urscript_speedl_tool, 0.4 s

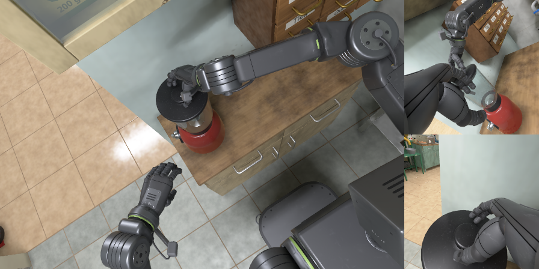R -197 685 325, -43 87 -24, -53 -3 85, 61, tips 13 4 105, 19 79 105, 5 77 106, -9 34 53, -18 33 47. L -198 672 87, 10 93 35, -26 37 -89, 40, tips 13 -13 104, 17 -66 105, 4 -66 105, -10 -66 102, -23 -68 92. Camera 1869, -19 94 28, 98 19 0

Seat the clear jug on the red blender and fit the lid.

speedl(in_tool([0.021, -0.043, -0.083, 0.00, 0.00, 0.00]), a=5) # right
rq_move(71) # right
set_thumb([0.000, 0.000, 0.000]) # right
set_index([0.000, -0.013, 0.000]) # right
set_middle([0.000, -0.003, -0.003]) # right
set_ring([0.000, 0.000, 0.003]) # right
set_little([0.000, 0.003, 0.005]) # right
speedl(in_tool([0.001, 0.000, 0.000, 0.00, 0.00, 0.00]), a=5) # left
rq_move(128) # left
set_thumb([0.000, 0.000, 0.000]) # left
set_index([0.000, 0.000, 0.000]) # left
set_middle([0.000, 0.000, 0.000]) # left
set_ring([0.000, 0.000, 0.000]) # left
set_little([0.000, 0.000, 0.000]) # left
